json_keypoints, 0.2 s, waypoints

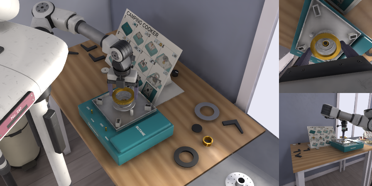R 504 -225 143, 0 0 -100, 20 -98 0, 93. Base. Camera -364 -657 1089, 66 28 -70, 38 -93 -1
{"arm": {"points": [503.9, -225.1, 262.9, 493.1, -169.3, 143.0, 515.4, -280.4, 142.8]}, "base": [0.0, 0.0, 0.000]}

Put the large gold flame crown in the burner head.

{"arm": {"points": [503.7, -226.3, 255.2, 493.1, -174.6, 135.7, 513.4, -276.0, 134.8]}, "base": [0.1, 0.0, 0.000]}
